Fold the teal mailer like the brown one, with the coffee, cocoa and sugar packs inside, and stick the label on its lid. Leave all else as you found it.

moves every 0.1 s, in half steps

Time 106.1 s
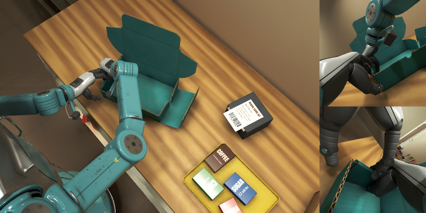C565 R450761409504599516432491573004t512529624i521546623m503553625e474703317 L443751390544587521459540418058t515489625i523415626m502416625e341737367

L502522499
Li497506500m504503501
Lm504503500
Li496507499m504504500
Rt510524492i499494498m501492496
Rt511522493i499495498m501493496 Li495507499m505504500
Rt511521493i499496498
Rt511520494m501494497 Li495507500m505505500
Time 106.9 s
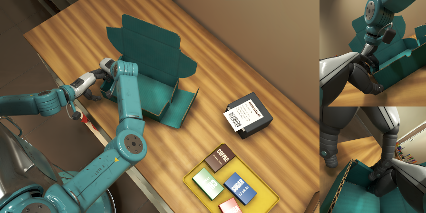C565 R451761410504599516432491573005t512529624i521546623m503553624e474703317 L443752391543588521459540418057t515489625i524417625m502417625e341737367

Rt510519494i499497499
Li494508500m506505500
Rt511518495i500497499
hold
Li493509499m507506499
Ri500498499
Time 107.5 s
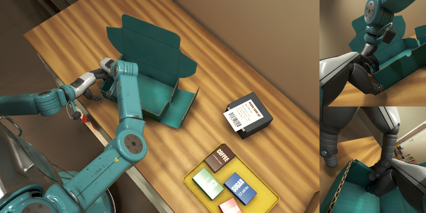C565 R451761410504599516432491573006t513529624i521547624m503553624e474703317 L443752391543588521459540418057t515489625i523417625m502417625e341737367

hold
Li492509499
L501510494m508506500
L499498496
L499486496
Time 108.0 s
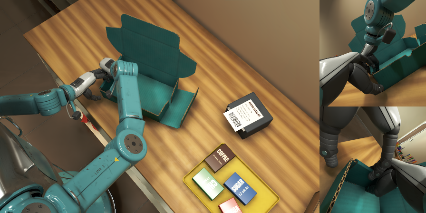C565 R450761410504599516432491573006t514529624i521547624m504553624e474703317 L443752391542588521459539418055t515489625i523418625m502418626e341737367

L499472498i492509499m508506499e505496514
L500466498
L503484495i491507499m509504499
L506502493i492505499m509503499
Rt505518495 L504510491i492504498
